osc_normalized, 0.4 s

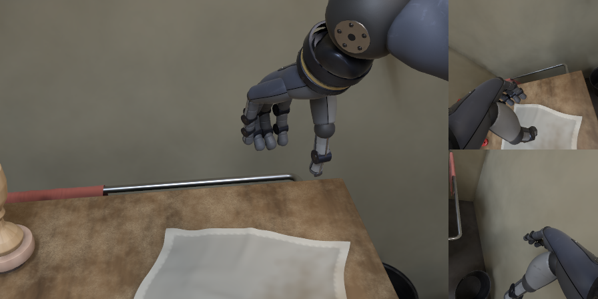R 434 79 992, 0 0 -100, 100 0 0, 96, tips 15 -12 123, 21 106 124, 4 106 125, -13 107 122, -28 104 102. L 358 486 966, 0 0 -100, -95 31 0, 57, tips 15 -11 124, 21 -82 126, 4 -84 125, -12 -84 122, -28 -87 110. Camera 82 928 1302, 56 -63 -54, -76 -65 -3

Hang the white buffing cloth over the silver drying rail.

[0.000, 0.000, 0.000, 0.000, 0.000, 0.000, -1.00, 0.000, 0.000, 0.000, 0.000, 0.000, 0.000, 0.000, 0.000, 0.000, 0.000, 0.000, 0.000, 0.000, 0.000, 0.000, 0.111, 0.051, -0.052, -0.002, -0.002, -0.390, 0.26, 0.000, -0.014, 0.000, 0.000, 0.026, 0.000, 0.000, 0.034, 0.001, 0.000, 0.035, 0.000, 0.001, 0.024, -0.004]
